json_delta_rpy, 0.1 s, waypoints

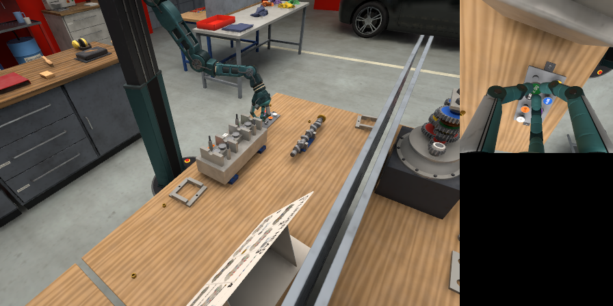R 574 -35 75, 1 1 -100, -85 52 0, 13, tips 0 -15 150, 13 7 150, -13 8 150. Base. Camera 791 -1145 799, -26 72 -65, 95 30 -6

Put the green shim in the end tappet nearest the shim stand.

{"arm": {"position": {"x": 3.5, "y": -7.9, "z": 27.8}, "rotation": {"roll": 0.2, "pitch": 0.3, "yaw": -9.3}, "grip": 0.00, "thumb": {"thumb_x": 0.0, "thumb_y": 8.5, "thumb_z": -4.3}, "index": {"index_x": -11.6, "index_y": -6.8, "index_z": -6.9}, "middle": {"middle_x": 11.9, "middle_y": -6.9, "middle_z": -7.0}}, "base": {"forward": 0.1, "left": 0.0, "turn_left": 0.0}}
